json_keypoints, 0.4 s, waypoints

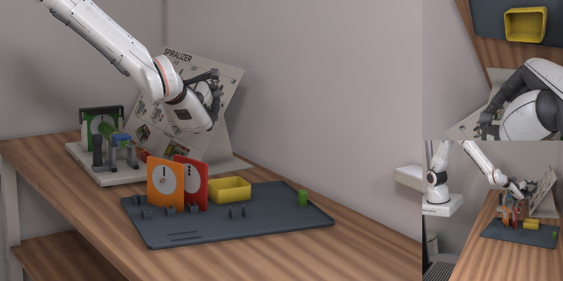R 738 -17 1069, 68 71 15, 20 1 -98, 4, tips 22 49 175, 24 84 178, 10 64 89, -15 61 79, -31 59 72. Base. Camera 9 -1522 1450, 42 86 -29, 90 -43 2
{"arm": {"points": [656.5, -103.1, 1050.6, 736.1, -17.5, 1080.3, 740.9, -17.2, 1056.8], "thumb": [22.3, 48.6, 175.4], "index": [23.8, 83.9, 177.6], "middle": [9.6, 63.9, 88.8], "ring": [-14.6, 60.6, 79.4], "little": [-31.2, 59.1, 71.8]}, "base": [0.0, 0.0, 0.000]}

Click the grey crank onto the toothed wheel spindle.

{"arm": {"points": [640.4, -94.5, 1058.7, 695.5, 11.2, 1075.4, 704.9, 7.1, 1058.2], "thumb": [24.8, 70.1, 168.3], "index": [26.6, 62.5, 169.4], "middle": [9.6, 63.9, 88.7], "ring": [-14.2, 60.4, 79.1], "little": [-30.6, 59.1, 71.7]}, "base": [0.0, -0.1, 0.000]}
